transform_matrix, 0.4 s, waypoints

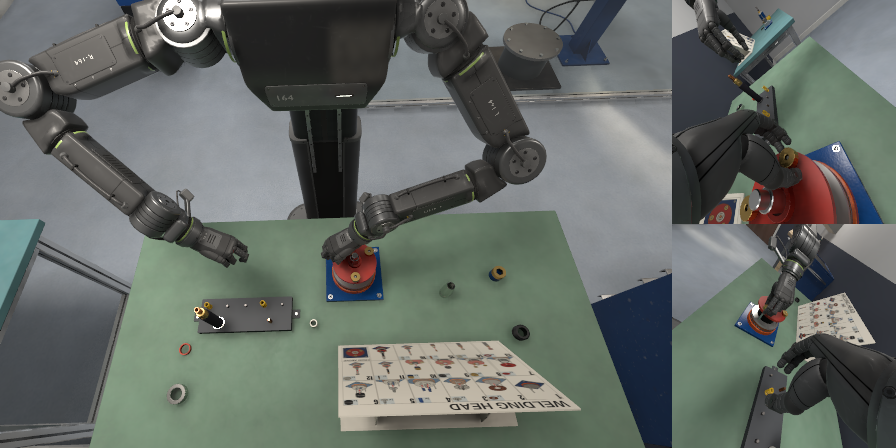R 342 -221 204, 0 0 -100, 26 97 0, 37, tips 12 15 105, 20 64 105, 5 64 106, -9 34 55, -18 33 50. L 307 31 115, -1 0 -100, -27 96 0, 31, tips 12 -17 105, 20 -61 105, 5 -58 104, -8 -34 55, -17 -33 50. Base. Camera 651 36 936, -46 -1 -89, 2 100 -2
right matrix: -0.967 0.256 0.000 0.342 0.256 0.967 0.002 -0.221 0.000 0.002 -1.000 0.204; gripper: 0.037; thumb: 0.012 0.015 0.105; index: 0.020 0.064 0.105; middle: 0.005 0.064 0.106; ring: -0.009 0.034 0.055; little: -0.018 0.033 0.050
left matrix: -0.963 -0.271 -0.013 0.307 -0.271 0.963 0.000 0.031 0.012 0.003 -1.000 0.115; gripper: 0.031; thumb: 0.012 -0.017 0.105; index: 0.020 -0.061 0.105; middle: 0.005 -0.058 0.104; ring: -0.008 -0.034 0.055; little: -0.017 -0.033 0.050
base: 0.000 0.000 0.000

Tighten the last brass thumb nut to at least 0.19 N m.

right matrix: -0.967 0.257 0.002 0.342 0.257 0.967 -0.001 -0.221 -0.003 -0.001 -1.000 0.204; thumb: 0.013 0.014 0.105; middle: 0.005 0.063 0.105
left matrix: -0.491 -0.871 -0.007 0.309 -0.871 0.491 -0.004 0.032 0.007 0.004 -1.000 0.115; index: 0.020 -0.062 0.105; middle: 0.005 -0.062 0.105; little: -0.018 -0.033 0.050
